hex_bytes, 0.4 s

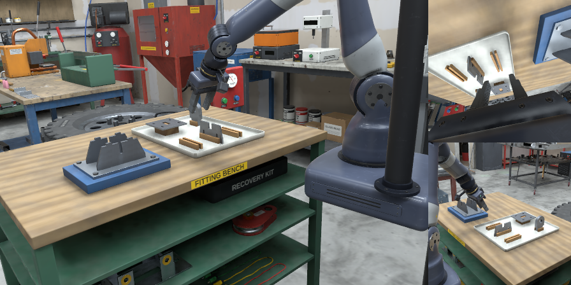R -57 249 1124, -33 85 40, -77 0 -64, 43. Base. Camera 393, -2 31 95, 100 5 0

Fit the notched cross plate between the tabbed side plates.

7D84169707F47FE817BA2800800800
